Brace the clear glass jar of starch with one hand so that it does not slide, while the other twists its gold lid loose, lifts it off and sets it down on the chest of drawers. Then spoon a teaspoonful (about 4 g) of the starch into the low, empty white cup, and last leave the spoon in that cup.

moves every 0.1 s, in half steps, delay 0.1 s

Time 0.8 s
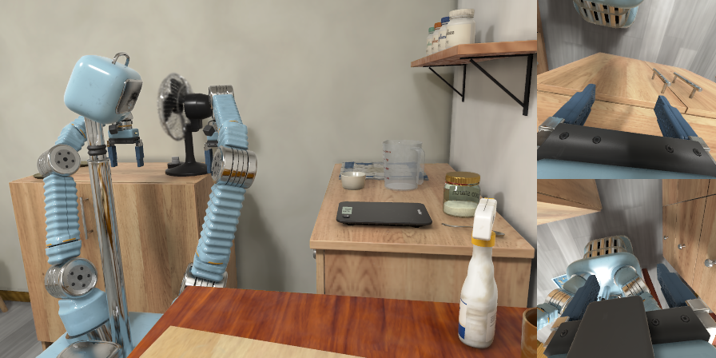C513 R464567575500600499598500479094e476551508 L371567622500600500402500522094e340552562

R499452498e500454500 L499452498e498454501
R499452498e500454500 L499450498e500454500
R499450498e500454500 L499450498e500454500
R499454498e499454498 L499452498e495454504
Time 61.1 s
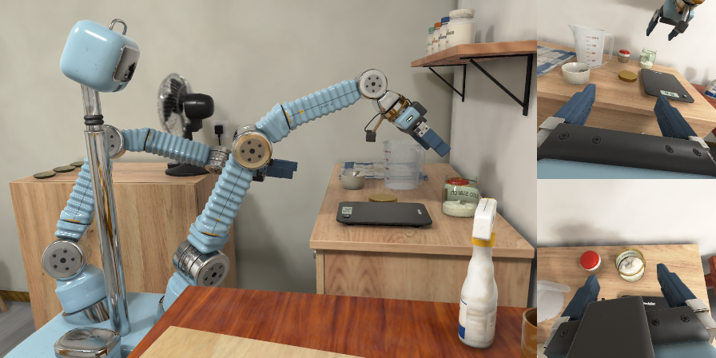C513 R603545507572569498497500400094e487538506 L517564553597514481481500402094e383537552

hold
hold
hold
hold
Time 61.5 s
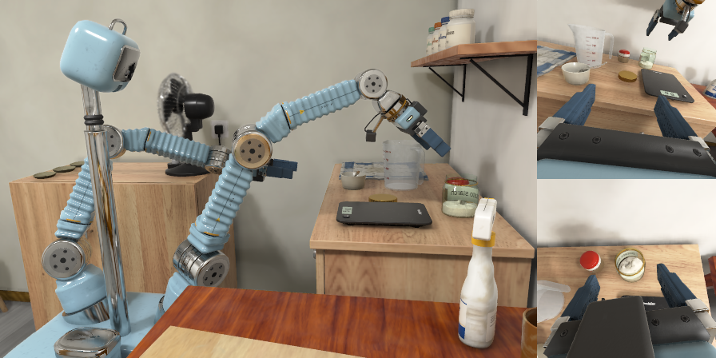C513 R603545507572569498497500400094e487538506 L517564553597514481481500402094e383537552

done
